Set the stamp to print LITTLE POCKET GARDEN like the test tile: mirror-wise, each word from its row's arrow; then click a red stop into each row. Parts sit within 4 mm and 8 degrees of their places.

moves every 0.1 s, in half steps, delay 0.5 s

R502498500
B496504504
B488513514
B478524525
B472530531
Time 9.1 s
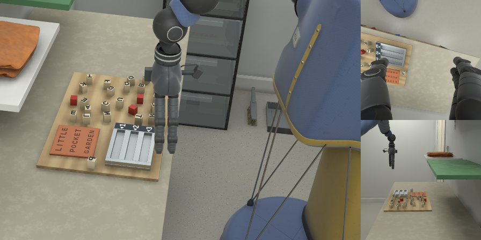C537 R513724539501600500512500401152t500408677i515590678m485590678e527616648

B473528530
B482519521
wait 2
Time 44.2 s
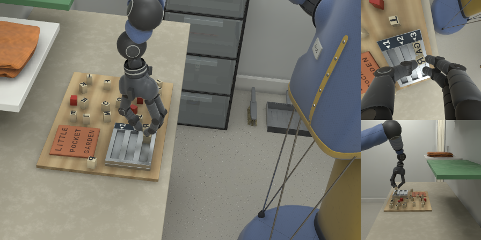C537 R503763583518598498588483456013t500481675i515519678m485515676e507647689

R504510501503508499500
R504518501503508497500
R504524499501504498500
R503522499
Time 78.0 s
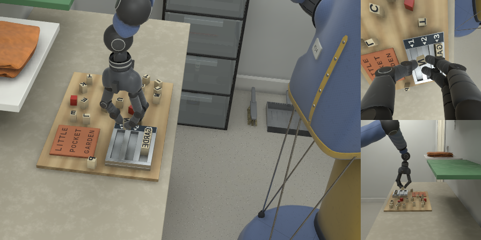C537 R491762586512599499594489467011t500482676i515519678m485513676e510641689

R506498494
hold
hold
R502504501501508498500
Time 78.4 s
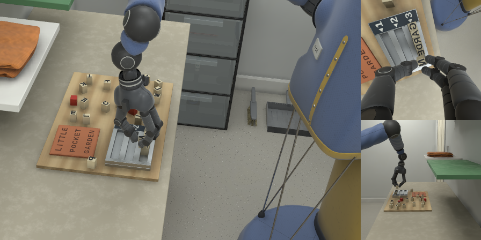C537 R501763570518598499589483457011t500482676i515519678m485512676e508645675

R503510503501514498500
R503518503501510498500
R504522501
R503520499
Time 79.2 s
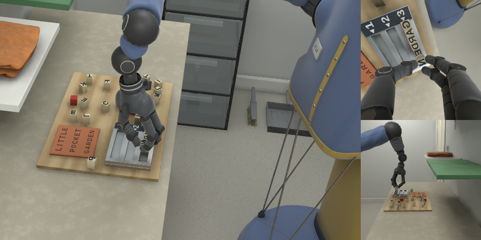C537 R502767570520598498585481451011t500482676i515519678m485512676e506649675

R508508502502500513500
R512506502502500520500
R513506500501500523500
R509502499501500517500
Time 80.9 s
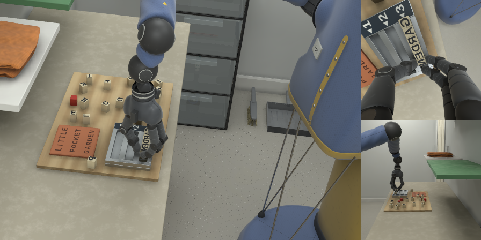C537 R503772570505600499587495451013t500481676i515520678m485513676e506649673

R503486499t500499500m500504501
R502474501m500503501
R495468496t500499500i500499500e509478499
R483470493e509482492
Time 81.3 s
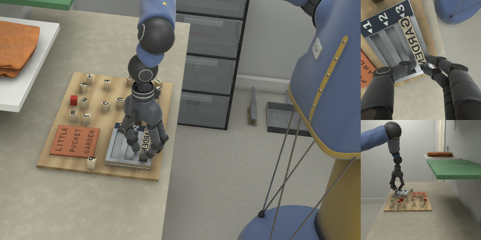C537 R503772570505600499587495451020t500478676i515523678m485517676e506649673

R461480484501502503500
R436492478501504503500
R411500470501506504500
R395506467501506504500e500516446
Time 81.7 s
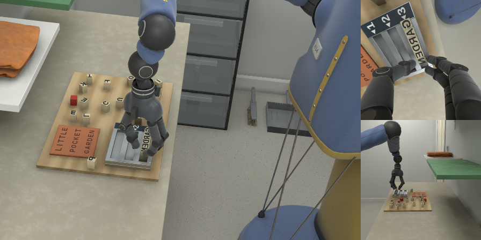C537 R502769570505600499587495451023t500477676i515523678m485521677e507647674

R399508467502506507500
R415510471502506507500
R439510479
R462506488499502504500
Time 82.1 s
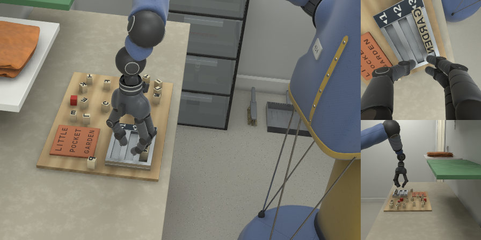C537 R492766567504600499586496449023t500476676i515522678m485522678e508645670

R485502493
R499500497
hold
hold
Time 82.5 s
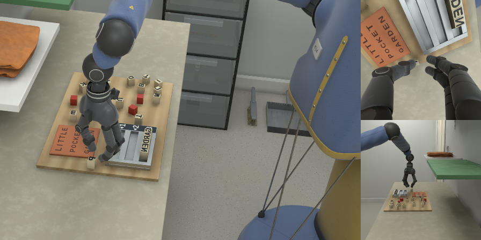C537 R471768560502600501584499445023t500476676i515522678m485522678e509648659

hold
R501504498
R501512498
R501520498
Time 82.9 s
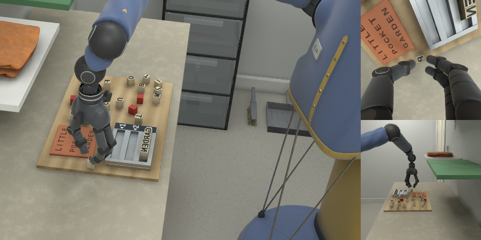C537 R468769559501600500584499445023t500476676i515522678m485522678e508650657

R501522496501502503500
R503518497
R503512499
R502506501
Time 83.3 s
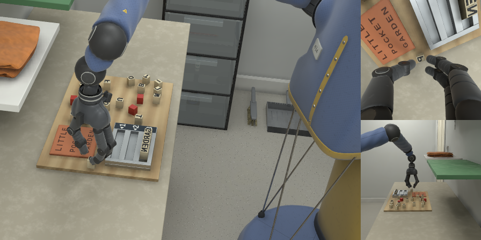C537 R468770559500600500584500445023t500476676i515522678m485522678e508650657

hold
hold
hold
Rt500504500i500494499m500496500
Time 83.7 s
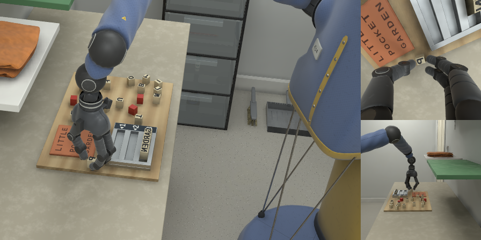C537 R468774559500600500583501444023t500476676i515522678m485522678e508653656

hold
Rt500504500i500495500m500496500
Rt500501500i500499500m500501500
Rt500503499i500498499m500499499
Rt500505498i500496498m500497499
R503488499t500506498i500495498m500496499
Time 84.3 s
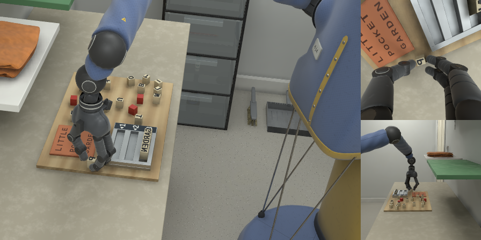C537 R467775559499600500583501444022t500477676i515521678m485522678e507654656

R503472499t500506498i500493498m500496499
R506454502500498500500t500506498m500497499e508474500
R510438509501498498500e512464510
R523442526499498496500i500492498e508466530
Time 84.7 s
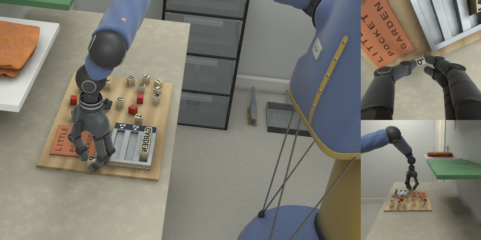C537 R467775559499600500583501444017t500479676i515519678m485519678e507654656

R540464548499494491500m500499500
R559484575498492485500
R573496596499490483500
R579502602500488481500
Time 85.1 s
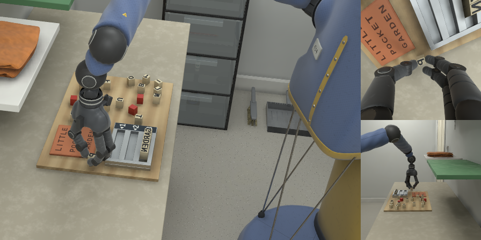C537 R468770559499600500583501445013t500481676i515519678m485515676e508651657

R577504595499488483500e494506599
R561506573498490485500e499506577
R541504548499494489500
R523504526500496492500
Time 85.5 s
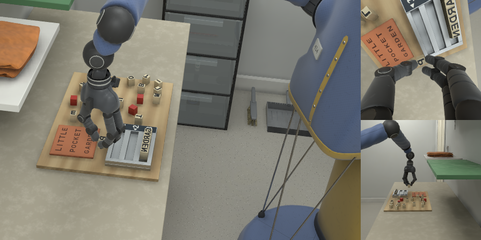C537 R475762569505600499585495448012t500481676i515519678m485513676e509644669

hold
hold
Ri500491497m500499500
hold
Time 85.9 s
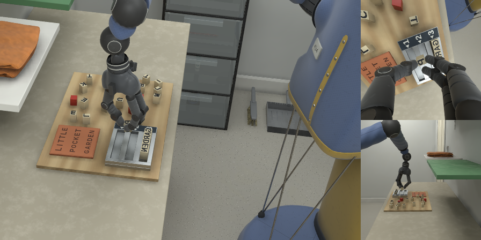C537 R491763588516599498588485455012t500481676i515519678m485513676e508644691

R502500501503504499500
R503506503504512495500
R504514501504514495500
R502520501
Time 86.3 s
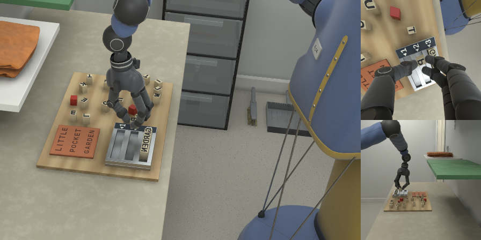C537 R493764592519598498588482457012t500481676i515519678m485513676e508645694

R503520499
R503518499
R501512498
R496506499
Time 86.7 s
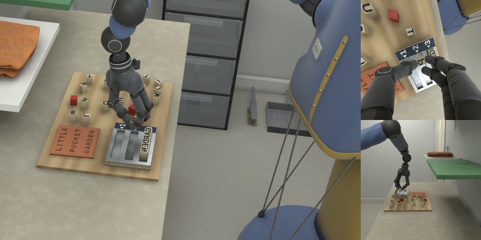C537 R494765593522598499585481452011t500481676i515519678m485512676e507646694

R498502499499500504500
R504502501500500508500
R508502502500500513500
R508502500502500513500
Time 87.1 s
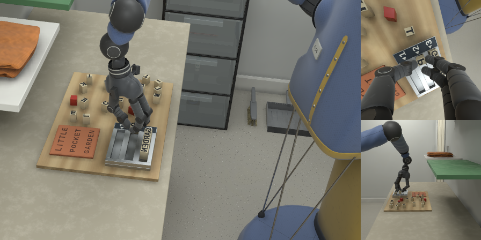C537 R494769593522598499584480450011t500481676i515519678m485512676e506650693

R508502500501500511500
hold
R503498499
hold
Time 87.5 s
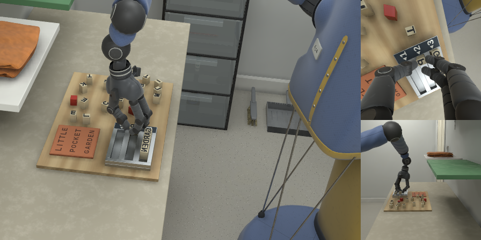C537 R493771593519598499585483450011t500481676i515519678m485512676e506650694

hold
Rt500503499i500495498
Rt500501500i500499500
Rt500498500i500502500m500502500
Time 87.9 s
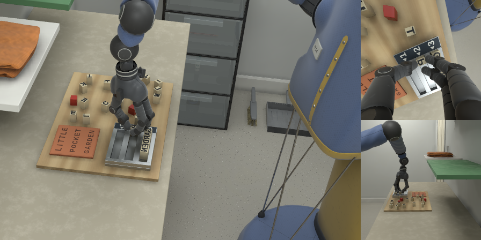C537 R494771593513599499586489450011t500481676i515519678m485512676e506649695

Rt500497500i500503500m500503500
Rt500496500i500503500m500504500
hold
Rt500499500i500503500
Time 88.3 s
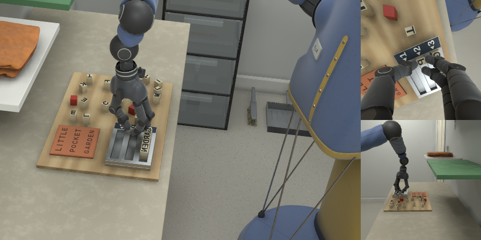C537 R494771593513599499586489450012t500481676i515519679m485512676e506649695

Rt500501500m500501500
R503492499i500503500
R502480501
R503470505e507480504
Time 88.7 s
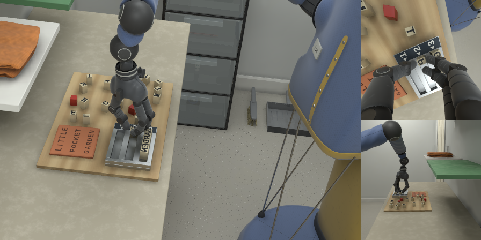C537 R494771593513599499586489450018t500478676i515521678m485515676e506649695

R503466511500496500500t500499500m500503501
R501472530499490502500t500498500i500499500m500504501
R497486558499482504500m500505502
R495496591498472506500
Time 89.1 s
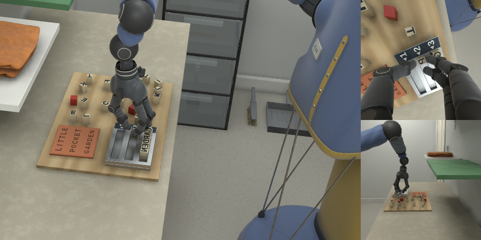C537 R494770593513599499586489450019t500478676i515523678m485517676e506649695

R493498617498464506500e526486600
R493496632498458506500e534482613
R494496634498456506500m500501500e539488617
R494498634500456508500e544494616
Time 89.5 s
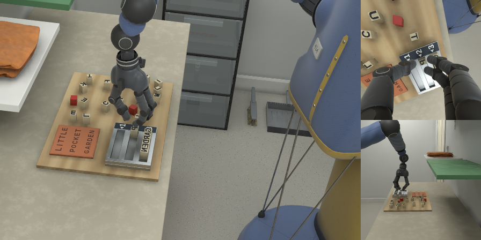C537 R494765598512599499588489454022t500477676i515524678m485519677e509644698

R493504636500458508500e548500615
R493508630500460506500e546506607
R494512615503464505500
R495514589503470505500
